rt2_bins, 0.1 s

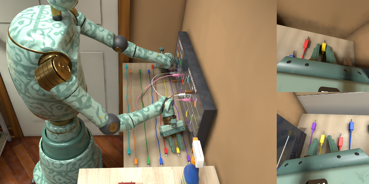R 567 -303 16, 21 -67 -71, -96 -29 -1, 33. L 611 350 16, 4 71 -70, 100 -7 -1, 22. Base. Camera 257 -1037 1026, 11 74 -66, 99 -12 4

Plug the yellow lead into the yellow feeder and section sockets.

0 128 128 128 128 128 128 179 128 128 128 128 128 128 204 128 128 128
